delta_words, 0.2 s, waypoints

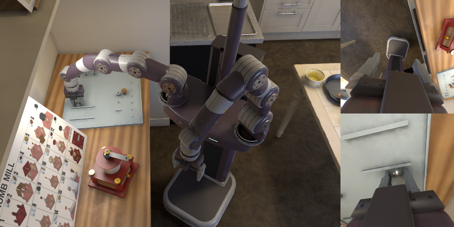R -508 1270 1084, -1 100 0, -99 -1 -10, 38. L 71 1038 549, 0 100 0, -84 0 54, 94. Base. Camera 1292, 0 78 62, 100 0 0

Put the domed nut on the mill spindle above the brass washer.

R down 1 tipaway 0 L right 0 tipaway 0 B500500500
